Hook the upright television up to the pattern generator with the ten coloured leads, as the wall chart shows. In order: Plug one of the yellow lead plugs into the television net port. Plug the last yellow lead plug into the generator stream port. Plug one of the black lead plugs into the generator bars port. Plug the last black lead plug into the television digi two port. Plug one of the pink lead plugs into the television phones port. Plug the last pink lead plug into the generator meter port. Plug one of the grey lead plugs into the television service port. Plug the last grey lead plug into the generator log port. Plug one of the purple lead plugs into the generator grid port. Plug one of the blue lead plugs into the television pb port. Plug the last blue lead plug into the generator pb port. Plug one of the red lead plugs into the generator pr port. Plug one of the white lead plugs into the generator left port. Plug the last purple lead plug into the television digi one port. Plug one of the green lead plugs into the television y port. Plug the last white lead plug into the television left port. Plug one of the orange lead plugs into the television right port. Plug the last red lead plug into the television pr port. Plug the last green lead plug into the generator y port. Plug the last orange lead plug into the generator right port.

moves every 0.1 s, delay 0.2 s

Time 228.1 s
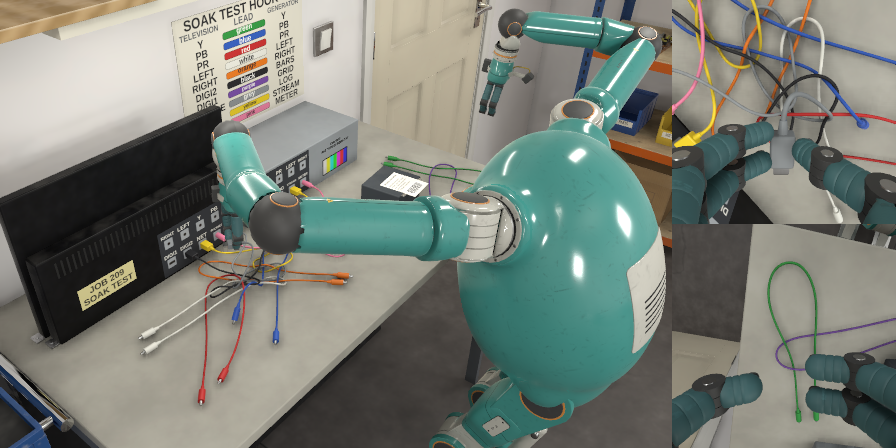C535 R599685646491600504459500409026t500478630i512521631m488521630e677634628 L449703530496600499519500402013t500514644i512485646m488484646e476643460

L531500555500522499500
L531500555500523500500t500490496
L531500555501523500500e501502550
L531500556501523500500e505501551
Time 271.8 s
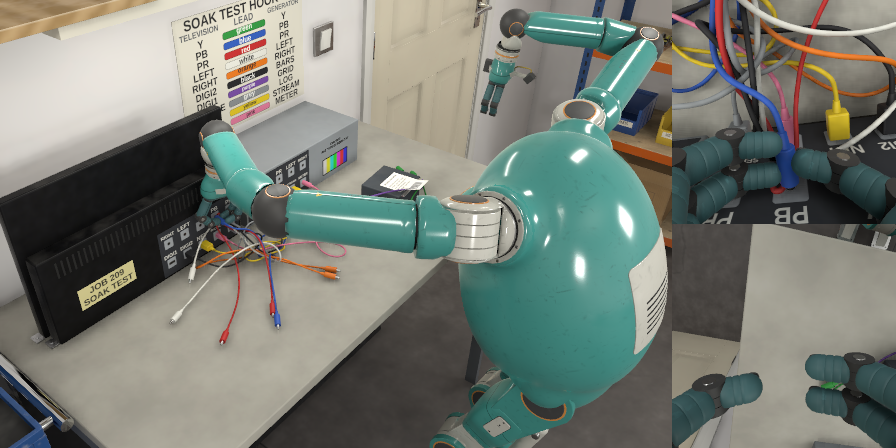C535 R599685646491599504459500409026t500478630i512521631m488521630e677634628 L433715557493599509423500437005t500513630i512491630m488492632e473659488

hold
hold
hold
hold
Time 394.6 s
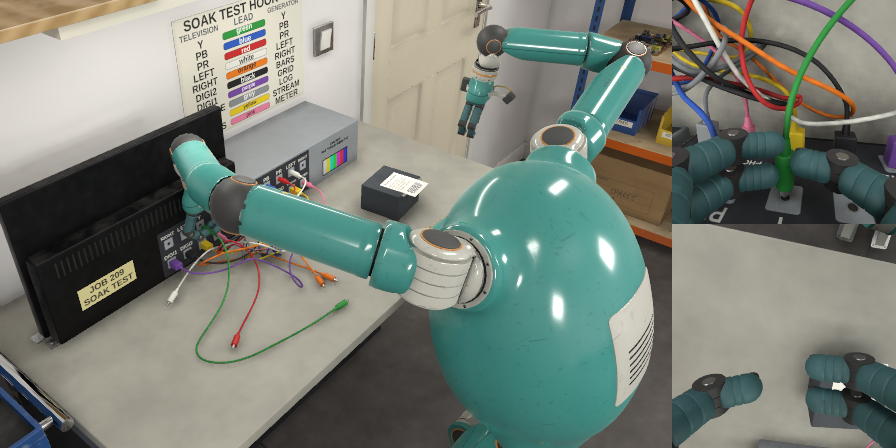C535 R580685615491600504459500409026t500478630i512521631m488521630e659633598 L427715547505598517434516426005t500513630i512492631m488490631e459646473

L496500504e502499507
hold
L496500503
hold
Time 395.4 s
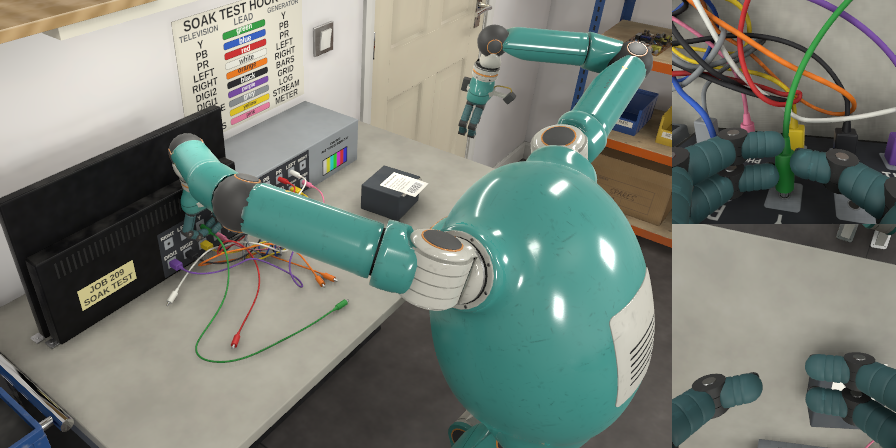C535 R581685615491600504459500409026t500478630i512521631m488521630e659633598 L427716547505599516434516426004t500513629i512492631m488490631e460646475

L494499506
L494500505
L492500505t500485491
L491500506
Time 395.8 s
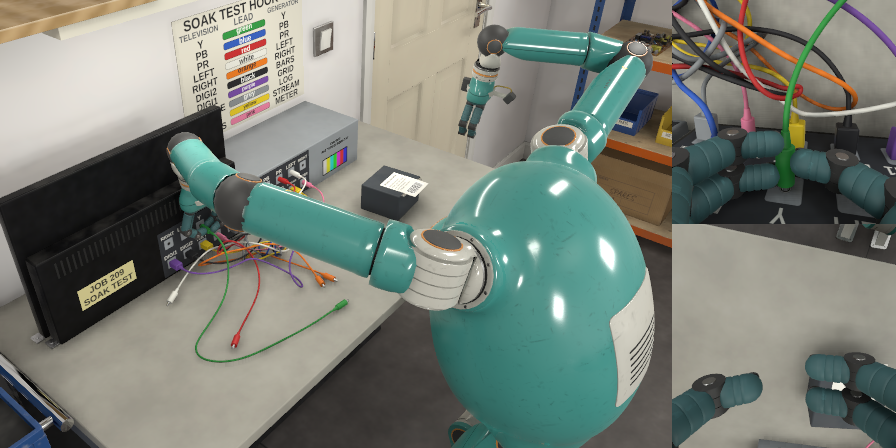C535 R581685615491600504459500409026t500478630i512521631m488521630e659633598 L426715548506599516434516426005t500513630i512492631m488490631e460646476

L491499507
hold
hold
L495500503
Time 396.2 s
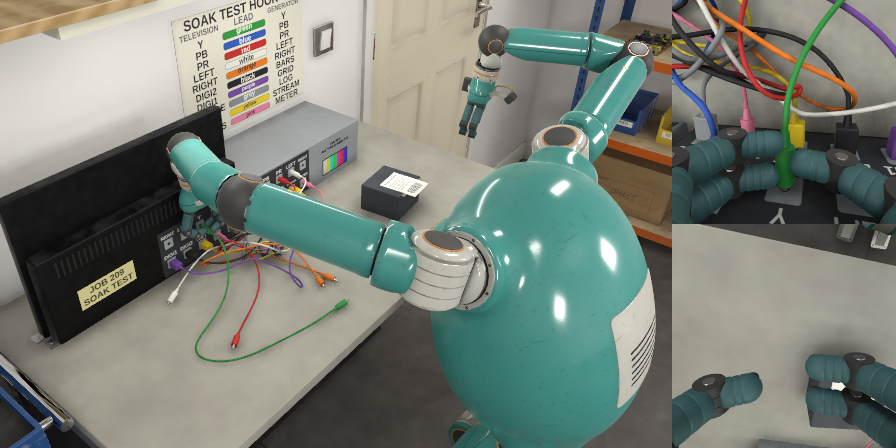C535 R581685615491599504459500409026t500478630i512521631m488521630e659633598 L426715548506599516434516427004t500512630i512492631m488490631e460647477

L499500500t500489493i500509494m500510495
Lt500496498i500503499m500504499
L499500501t500501500i500499500m500499500
L499500501t500502500i500498500m500498500
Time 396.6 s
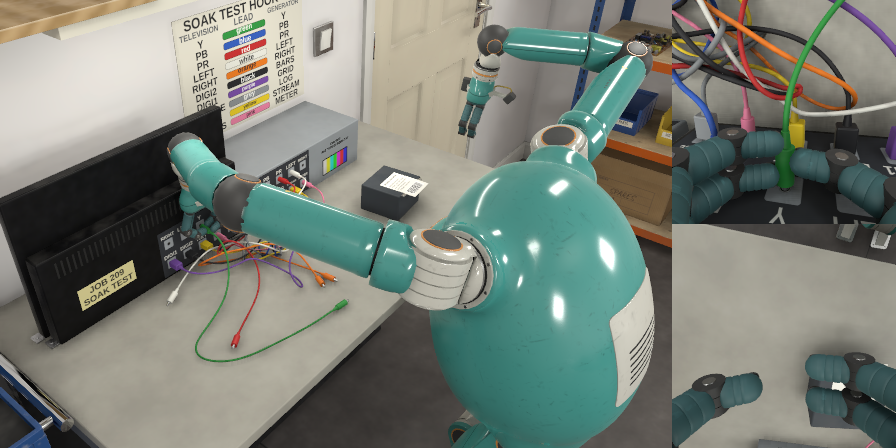C535 R580685615491600504459500409026t500478630i512521631m488521630e659633598 L426715548505598517434516426005t500513630i512492631m488490631e460646475

L499501501t500504500i500496500m500496500
Lt500505500i500495500m500496500
Lt500506500i500490500m500493500
Lt500503500i500491500m500496500
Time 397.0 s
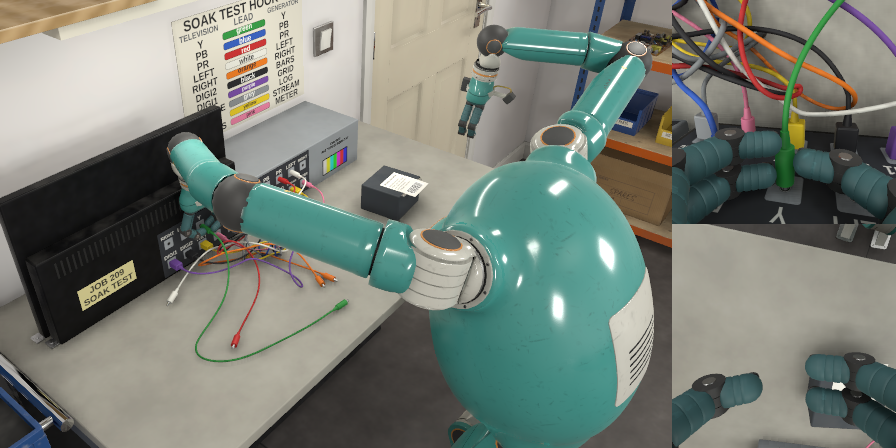C535 R580685615491600504459500409026t500478630i512521631m488521630e659633598 L426715548505598517434516426012t500516630i512489631m488487631e460646475

Li500495499m500497499
Lt500499500i500499500
L500500500500500501500i500501500
L501501499498499505500
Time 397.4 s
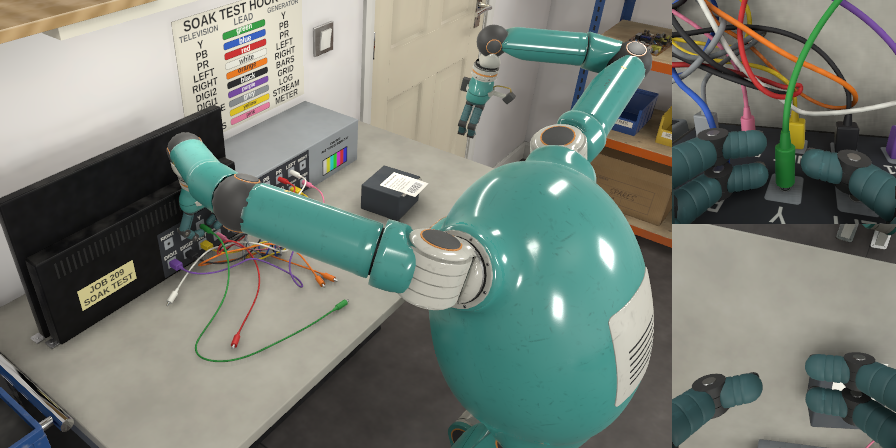C535 R580685615491600504459500409026t500478630i512521631m488521630e659633598 L426715548505598517434516426020t500519630i512481631m488482631e460646475

L502502498497498509500
L503502498496499511500
L502503497495499510500
L502503498497499506500m500500501
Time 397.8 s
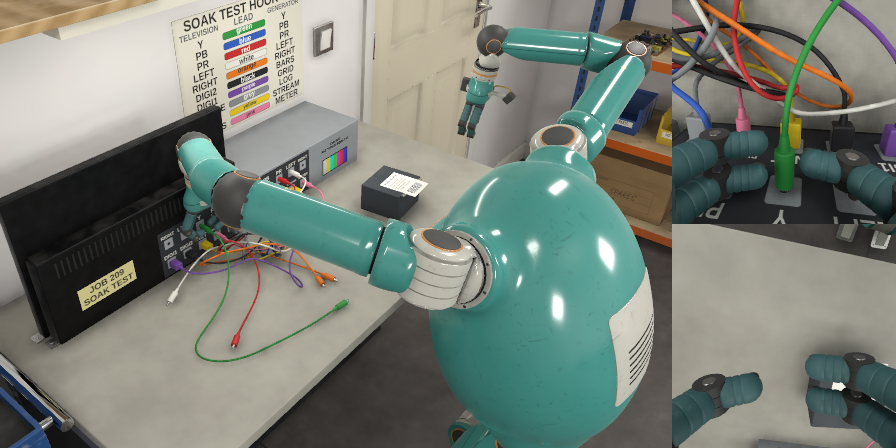C535 R580685615491600504459500409026t500478630i512521631m488521630e659633598 L426716548494599513434506425019t500518630i512482631m488483630e460643474

L501504500
Lm500499502
Lt500496500i500504500m500502502
Lt500495500i500505500m500503501
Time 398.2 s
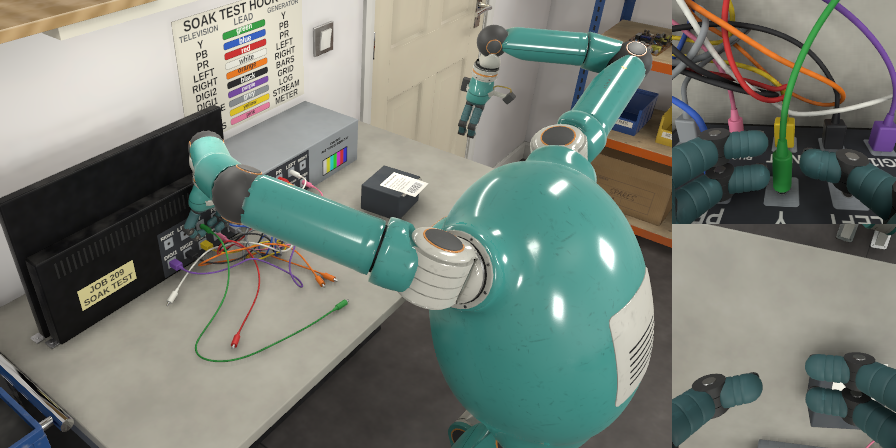C535 R581685615491600504459500409026t500478630i512521631m488521630e659633598 L426716547488599511435501424018t500518630i512482631m488484630e460641474

Li500505500m500504501
Lt500496500i500505500m500499501
Lt500501500i500505500
Li500505500m500497500
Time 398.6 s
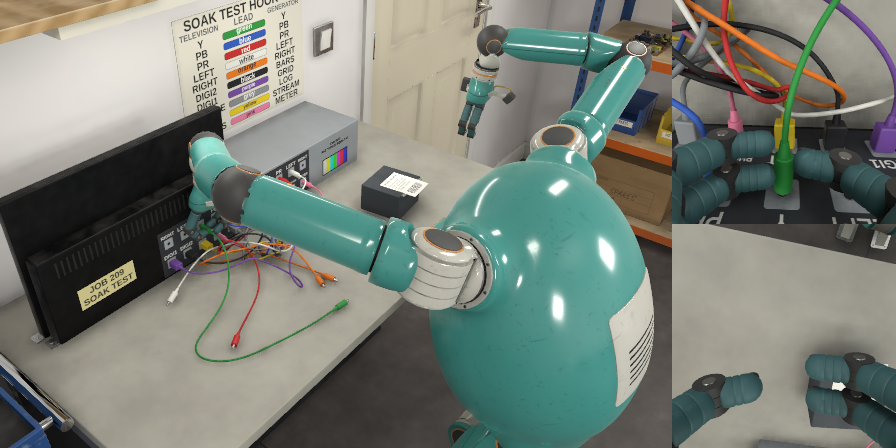C535 R581685615491600504459500409026t500478630i512521631m488521630e659633598 L426716547488599511435501424009t500514630i512487631m488488630e460641474

Lt500502499i500505500
Lt500497498i500502498m500502499
Lt500491495i500505496m500506498
Lt500486492i500509494m500510496
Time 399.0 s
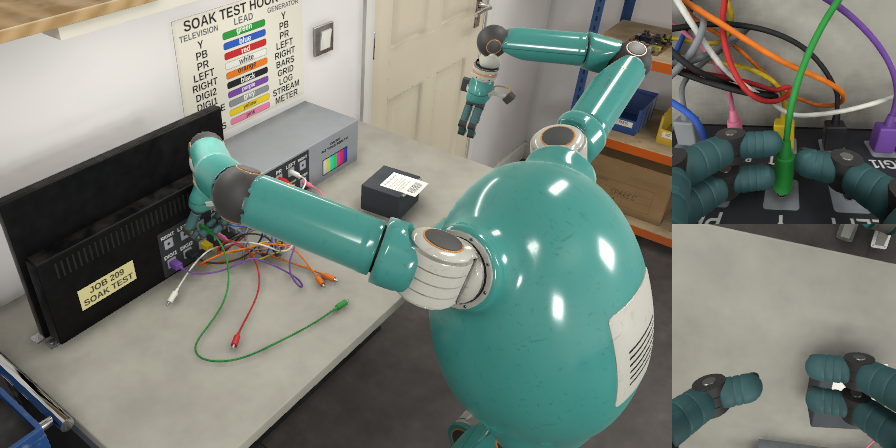C535 R580685615491600504459500409026t500478630i512521631m488521630e659633598 L426716547488599511435501424009t500515630i512491631m488487630e460641474

L500501500499500500500t500486492i500510494m500510495
L498500502497500498500
L496500504496500496500
L494500505497500497500m500510495
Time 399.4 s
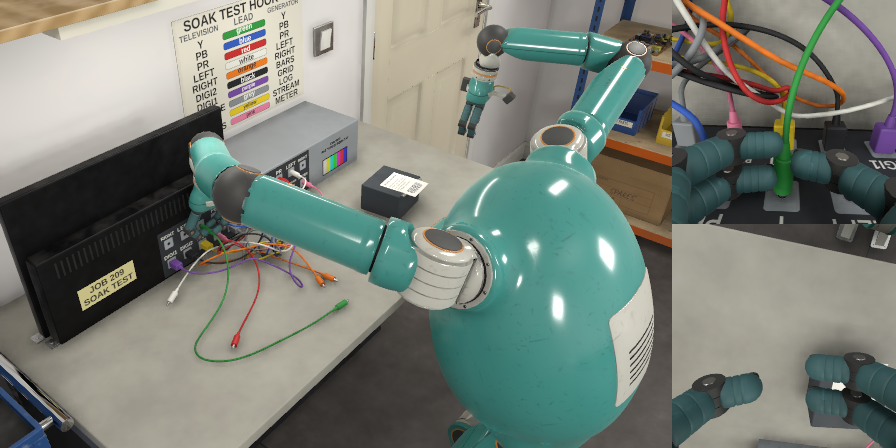C535 R581685615491600504459500409026t500478630i512521631m488521630e659633598 L426716547489599509435500424005t500512629i512491630m488489629e461642476

L492500506498500498500t500487492
L492500507
L493501506
L494501505
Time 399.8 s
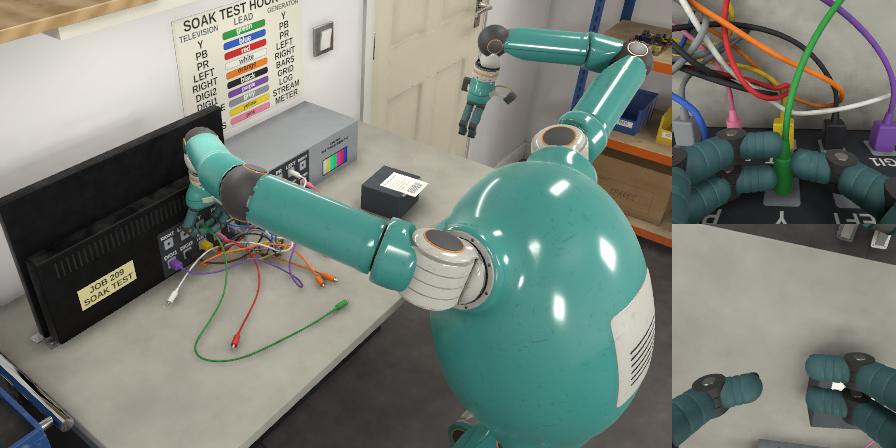C535 R581685615491600504459500409026t500478630i512521631m488521630e659633598 L425716548493600505434500424005t500512628i512491630m488489629e462644480

hold
hold
L497501502e501496501
L499500500
L500500500t500491495i500507496m500507497
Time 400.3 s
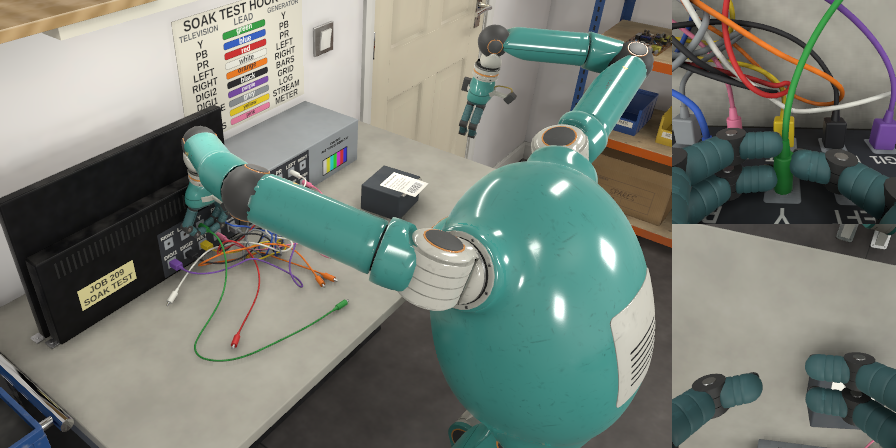C535 R581685615491600504459500409026t500478630i512521631m488521630e659633598 L425716548493600505435500424005t500512628i512491630m488489629e462644480

Lt500499499i500499499m500501500
Lt500504500i500494500m500496501
Lt500505501i500493501
Lt500504501i500494501m500495502
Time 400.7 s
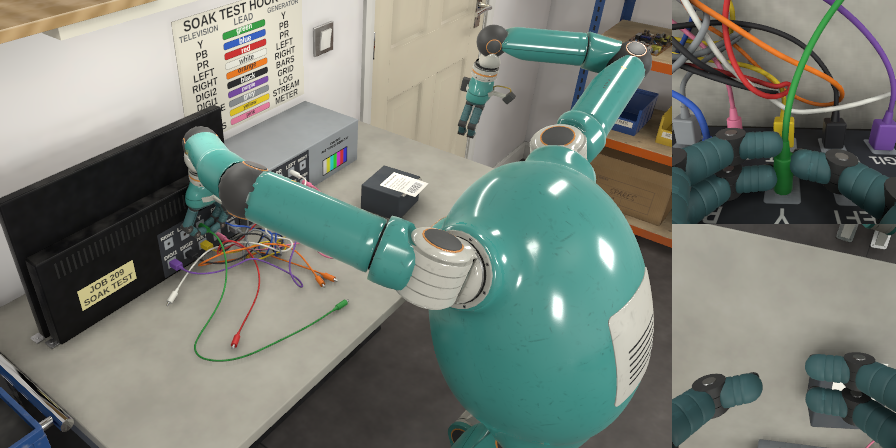C535 R580685615491600504459500409026t500478630i512521631m488521630e659633598 L425716548493600506435500424007t500513629i512490630m488488630e462643480

Li500497501
Lm500495502
Lt500502500i500498500m500493502
L500498501m500493502
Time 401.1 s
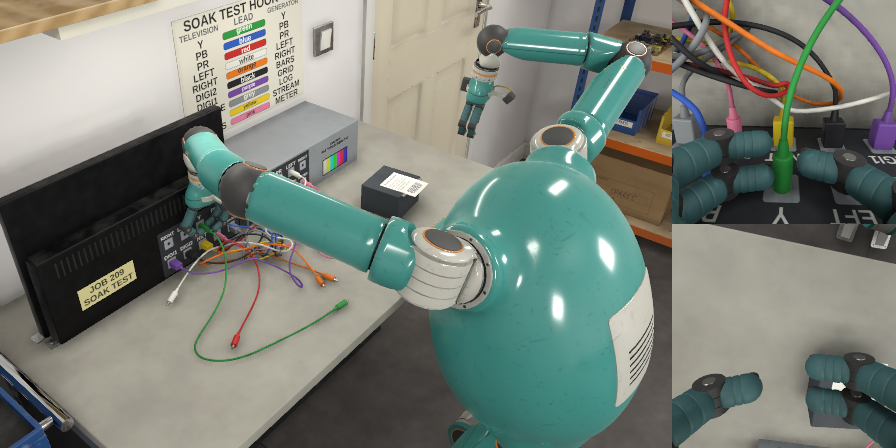C535 R580685615491600504459500409026t500478630i512521631m488521630e659633598 L425715548493600506435500424015t500517630i512484631m488486630e462643480

L502494500t500503500i500497500m500491502
L509491494t500504500i500496500m500489501
L516489486500498500500m500494500
L519488478499488499500m500500499
